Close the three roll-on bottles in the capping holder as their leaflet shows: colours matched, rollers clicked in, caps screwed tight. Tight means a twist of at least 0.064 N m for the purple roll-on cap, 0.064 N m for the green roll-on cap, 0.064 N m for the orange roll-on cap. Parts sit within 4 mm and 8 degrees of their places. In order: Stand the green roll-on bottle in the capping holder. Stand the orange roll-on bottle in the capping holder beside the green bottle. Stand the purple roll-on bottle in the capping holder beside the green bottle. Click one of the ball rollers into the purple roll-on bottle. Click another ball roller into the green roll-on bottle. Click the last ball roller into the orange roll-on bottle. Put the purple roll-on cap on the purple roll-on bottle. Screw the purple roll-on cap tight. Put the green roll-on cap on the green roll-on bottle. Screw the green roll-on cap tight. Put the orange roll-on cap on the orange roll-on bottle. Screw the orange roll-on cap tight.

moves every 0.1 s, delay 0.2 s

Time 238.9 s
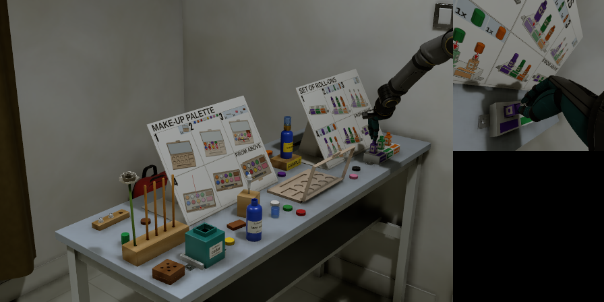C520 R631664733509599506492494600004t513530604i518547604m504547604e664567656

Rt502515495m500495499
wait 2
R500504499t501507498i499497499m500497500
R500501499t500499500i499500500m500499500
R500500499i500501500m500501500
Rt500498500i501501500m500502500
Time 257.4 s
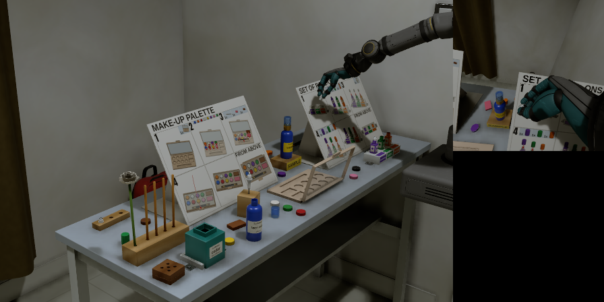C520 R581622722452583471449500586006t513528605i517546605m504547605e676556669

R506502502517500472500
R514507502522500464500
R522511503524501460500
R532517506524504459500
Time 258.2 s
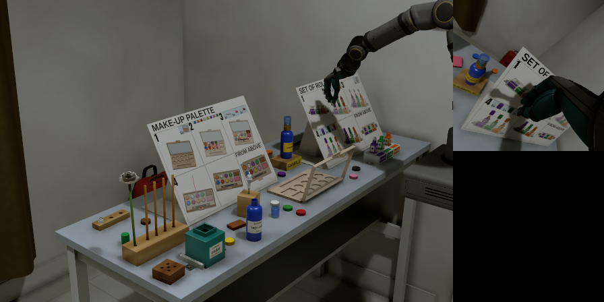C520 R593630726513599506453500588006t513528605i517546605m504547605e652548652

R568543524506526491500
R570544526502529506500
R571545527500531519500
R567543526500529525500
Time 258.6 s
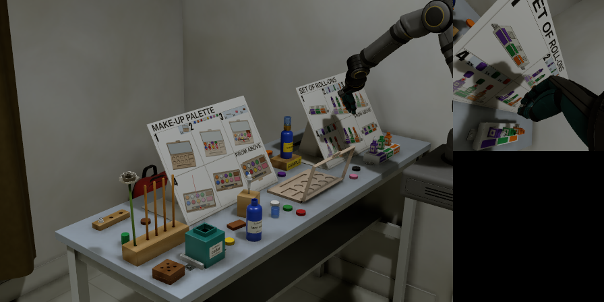C520 R611640731534593513472497596006t513528605i517546605m504547605e648550655

R560540524501524525500
R545532519501517518500
R530523514501511510500
R516513508
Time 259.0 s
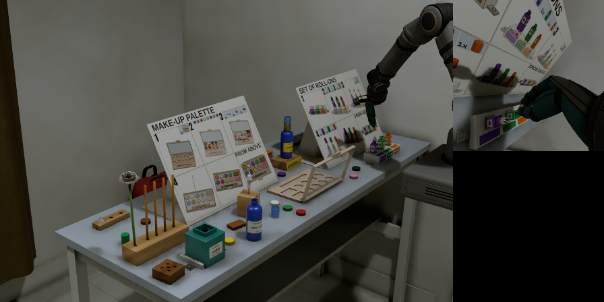C520 R632654740516599504504495600006t513528605i517546605m504547605e649553661

R507506504
hold
hold
hold
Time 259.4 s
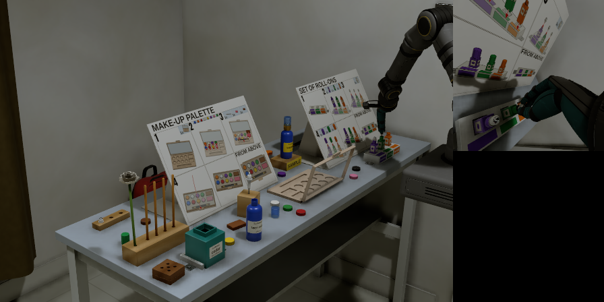C520 R639660743508600504514495599006t513528605i517546605m504547605e649556665

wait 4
R501500501500500501500
R501501502500500502500
R501503502499500503500
R501504502499500503500
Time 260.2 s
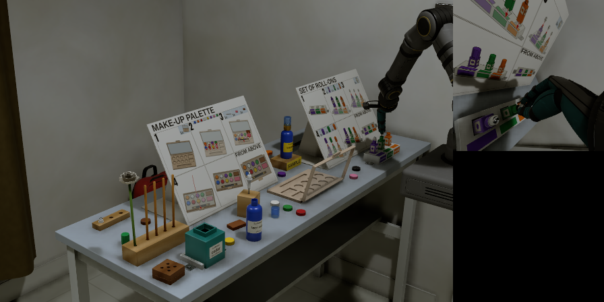C520 R639660743507600504514495599006t513528605i517546605m504547605e649556665

R501506502499500503500
R500506501
R500505501
hold
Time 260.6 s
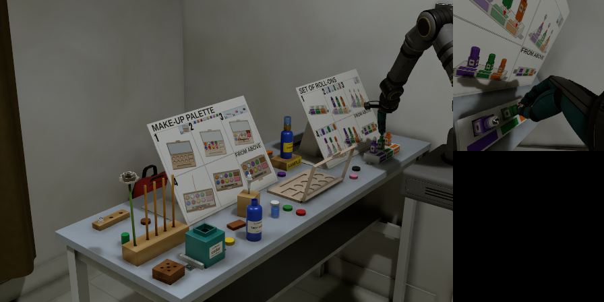C520 R640662744505600503515496599006t513528605i517546605m504547605e649557666

hold
hold
hold
R500503500t500508497i500496498m500496498e502502502
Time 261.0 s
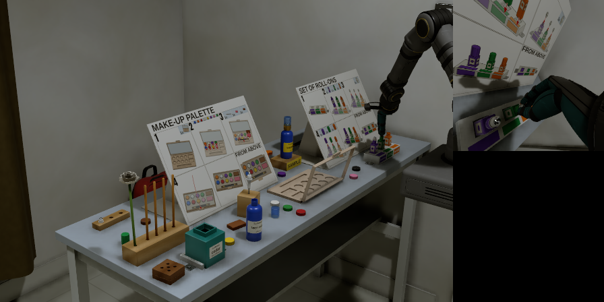C520 R640663744504600503515496599006t513528605i517546605m504547605e648558666

R500507500t501514495i500492497m500494497
R500510500
R500511500t500511497i500494498
Rt500512496i499494498
Rt501514495i499493497
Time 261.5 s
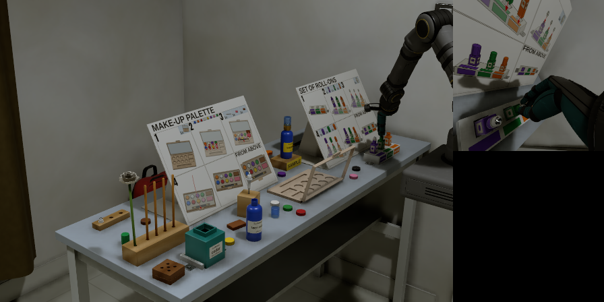C520 R640664744504600503515496599004t513529604i518545605m504546605e649558667

Rt501516494i499492497
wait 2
R500504500t501508498i499496499m500497500
R500501500t500499500i500500499m500499500
R500500500i500501500m500501500
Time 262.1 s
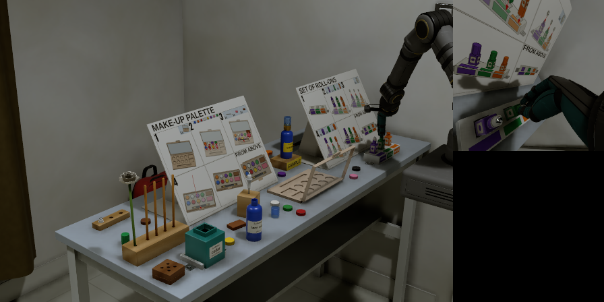C520 R640664744503600504515496599003t513529604i518544605m504546604e648559667

Rt500498500i500501500m500502500
Rt500498500i500502500m500503500
Rt500497500i500503500m500504500
Rt500495500i500509500m500509501
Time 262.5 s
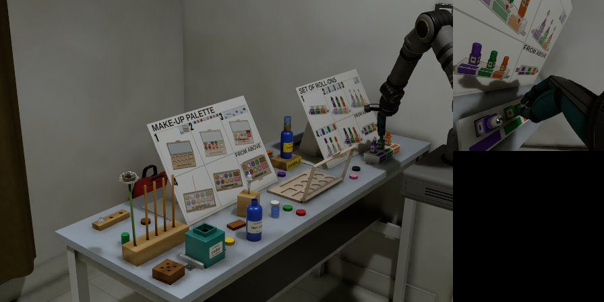C520 R640664744504600503515496599007t513527604i518546605m504547604e649558667

Ri500509500
Rt500498500m500505501
hold
R500497501i500500501
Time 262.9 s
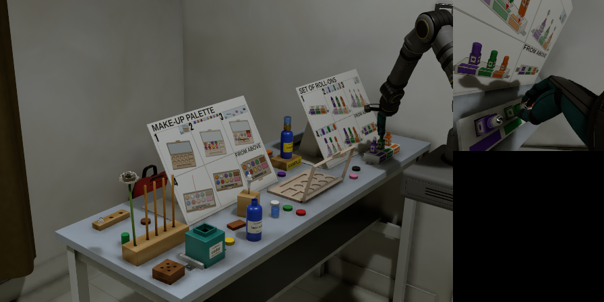C520 R640664744504600503515496599018t513523604i518553605m504554604e649558667

R500493500
R498486500501503503500
R496478499501509508500
R489470498504517516500
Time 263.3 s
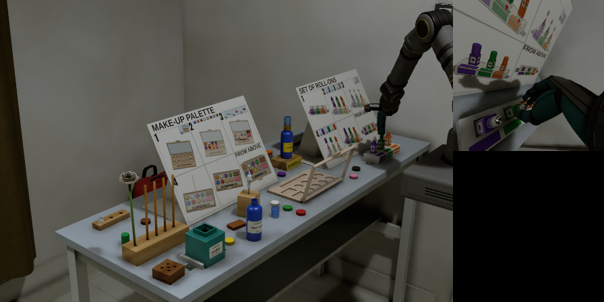C520 R640663744504600503515496599021t513522604i518556606m504556605e649557666

R481464496506526523500
R472460494509532527500
R465460491512536528500
R460462487514536526500
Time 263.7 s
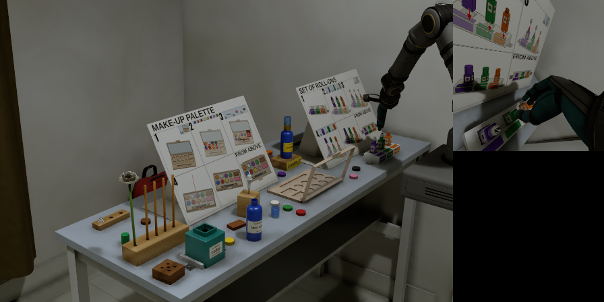C520 R636655744491599507529496595021t513523604i518555606m504556605e651554662

R456465481514534522500
R460472478513529517500
R469481478509521512500
R481490483506513507500
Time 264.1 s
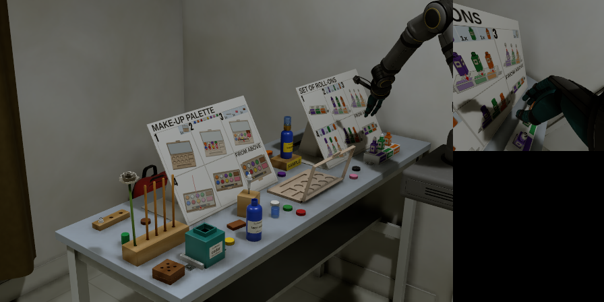C520 R624643741469591528564498577021t513523604i518555606m504556605e649549653

R491496490
hold
hold
hold
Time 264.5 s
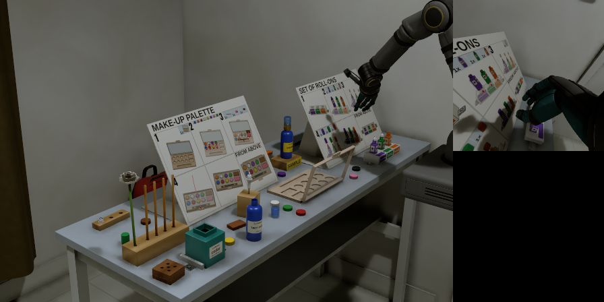C520 R616638735466584542578500563021t513523604i518555606m504556605e647548649

hold
B499501499
B498504497
R500499500 B496508495
B495512493
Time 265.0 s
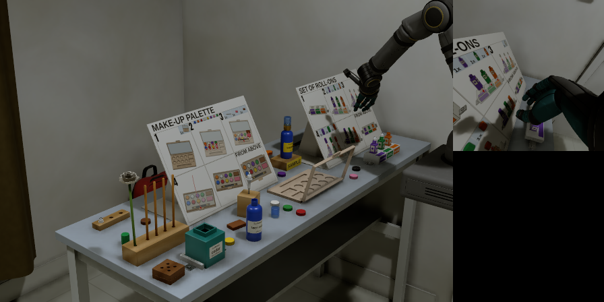C520 R616638735466584542578500562021t513523604i518555606m504556605e647548649

B493515491
B491518488
B489521486
B488525484
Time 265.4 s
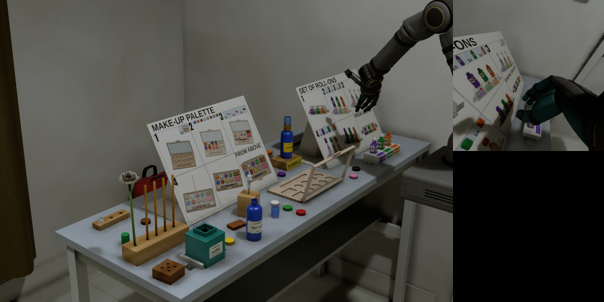C520 R617637731467584543579500561021t513523604i518555606m504556605e646548643

B487528483
B486531481
B484534478
B483538476
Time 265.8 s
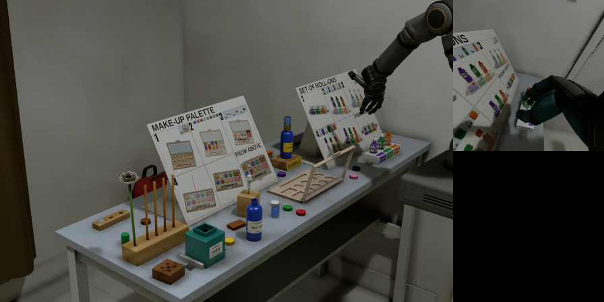C520 R619637723469584544582500558021t513523604i518555606m504556605e645548636

B481541474
B480543473
B479546471
B478549469
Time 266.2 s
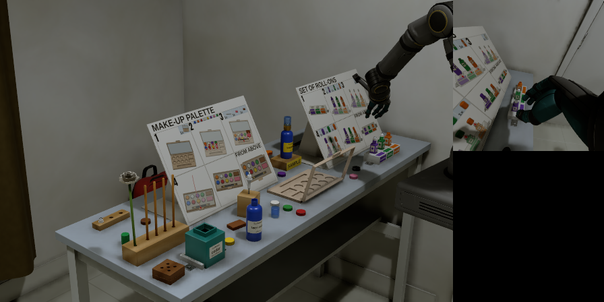C520 R622637710472584546586500551021t513523604i518555606m504556605e641548618

B477552467
B476554466
B475556465
B473558463
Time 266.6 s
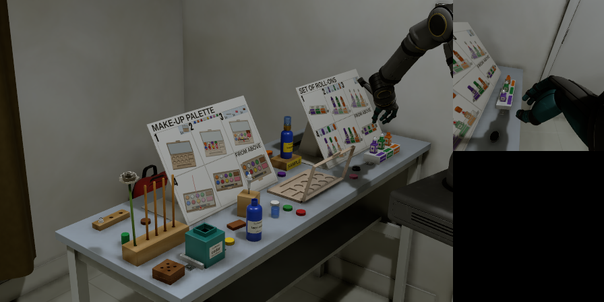C520 R625637694477584549590500543021t513523604i518555606m504556605e635548601

B472561462
B472563460
B472565459
B471566458
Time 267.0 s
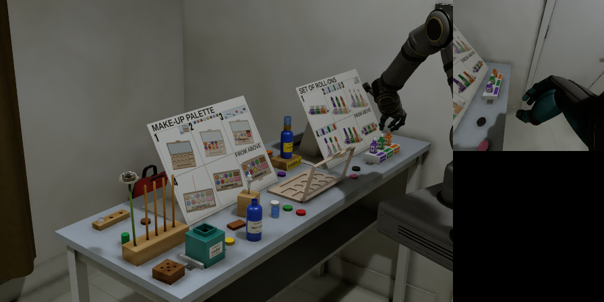C520 R626637674482584551594500534021t513523604i518555606m504556605e626548580

B470568458
B469570457
B468571455
B468572454
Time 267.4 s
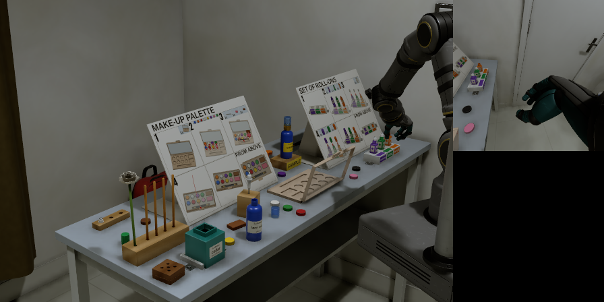C520 R624637655487584552597500524021t513523604i518555606m504556605e616548564

B468573454
B468574454
B467575453
B467575453
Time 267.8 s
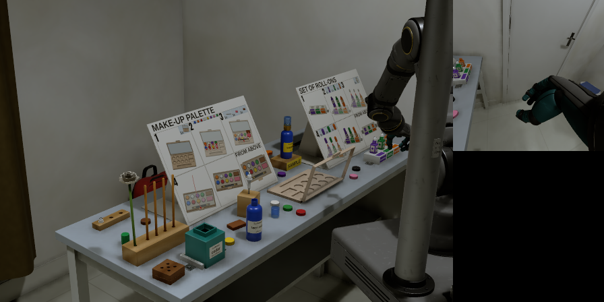C520 R619637629495584554600500510021t513523604i518555606m504556605e596548537

B467575453
B467575453
B467576452
B467576452
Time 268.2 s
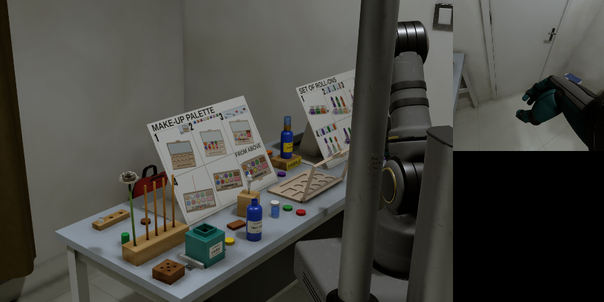C520 R612637605502584554600500496021t513523604i518555606m504556605e576548517

B467576453
B467575453
B468574454
B468573454
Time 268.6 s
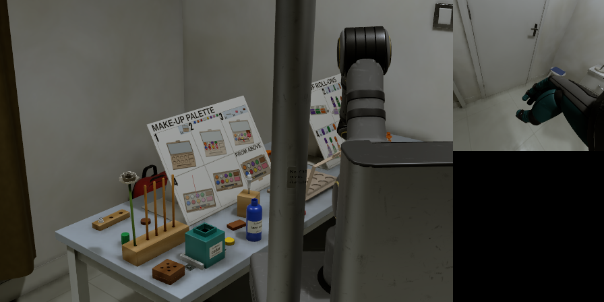C520 R600637583509584553599500483021t513523604i518555606m504556605e554548500

B468572455
B468571455
B469570456
B470569457
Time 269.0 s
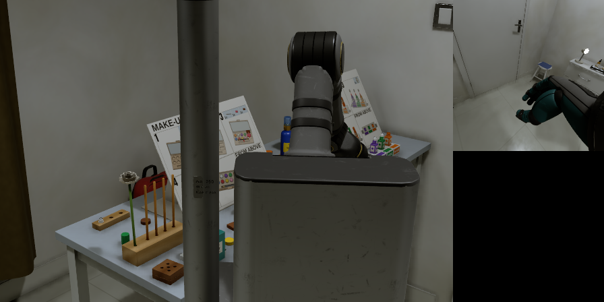C520 R587637563516584552596500471021t513523604i518555606m504556605e531548487

B471568458
B471566459
B472563460
B472561461
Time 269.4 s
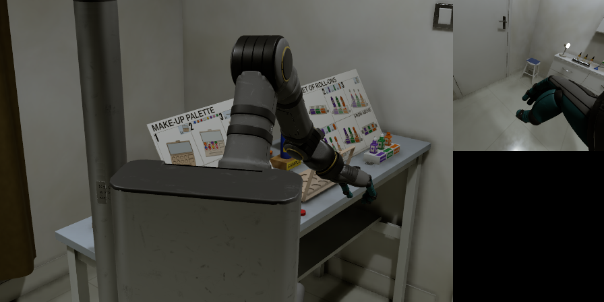C520 R572637546522584549591500459021t513523604i518555606m504556605e507548478

B473560462
B474558464
B476555465
B477552467
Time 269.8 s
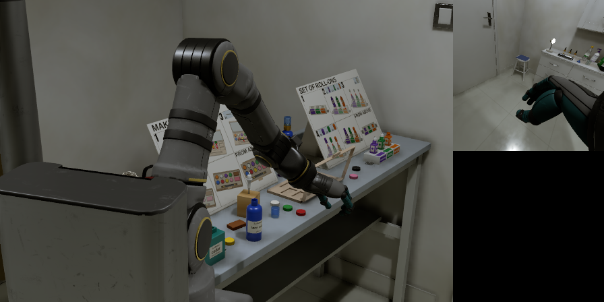C520 R559637533527584547587500451021t513523604i518555606m504556605e491548473

B477550468
B478547470
B479544472
B481541474
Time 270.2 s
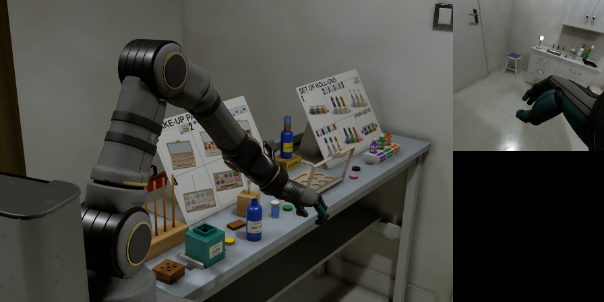C520 R544637522531584544581500442021t513523604i518555606m504556605e467548468

B482539476
B484536477
B485533479
B487529481
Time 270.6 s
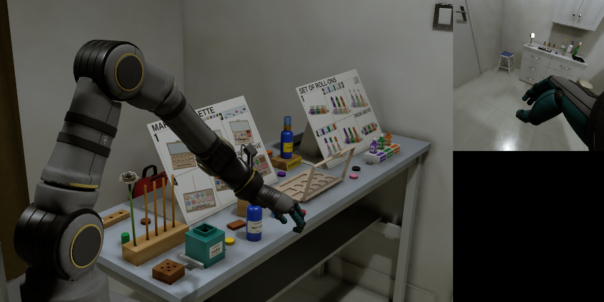C520 R533637515534584542577500437021t513523604i518555606m504556605e456548467

B488526484
B489523486
B490519488
B492516490
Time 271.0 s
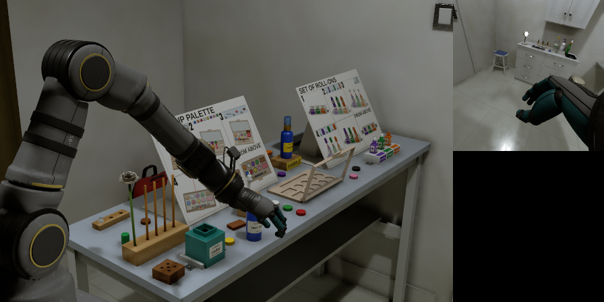C520 R524637510537584540573500432021t513523604i518555606m504556605e442548466

B494512492
B496509494
B497506496
hold
